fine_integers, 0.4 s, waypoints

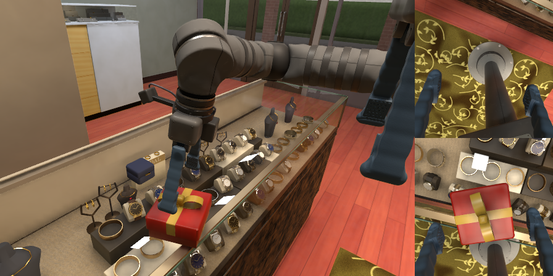R 563 -198 111, 13 -4 -99, -31 -95 0, 124. L 339 -33 302, 0 0 -100, -49 -87 0, 124. Camera 545 207 426, -6 -88 -47, -100 5 4
56286,-19812,11072,30774,-4899,2177,12400,33884,-3275,30185,30384,-7913,-3,12400

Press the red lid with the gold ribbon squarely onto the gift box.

53055,-20127,15022,30774,-4917,2130,12400,33881,-3286,30189,30379,-7920,4,12400
